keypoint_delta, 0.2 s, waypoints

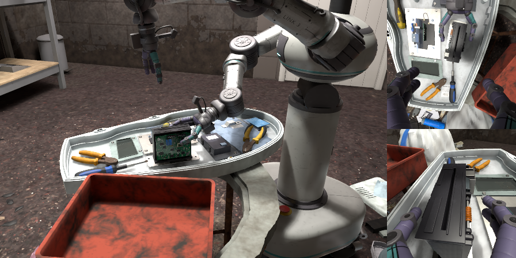R -41 375 726, -84 38 -39, -42 -1 91, 66, tips 0 -39 96, 8 38 97, -8 38 97. L -91 212 719, 10 99 4, 38 0 -93, 68, tips 0 40 96, 8 -39 97, -8 -39 97. Camera 940, 0 44 90, 100 0 0

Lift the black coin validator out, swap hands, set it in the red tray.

R500500500498501504502501495t500502500i500499500m500499500 L500500500498500505502499496t500500500i500500500m500500500
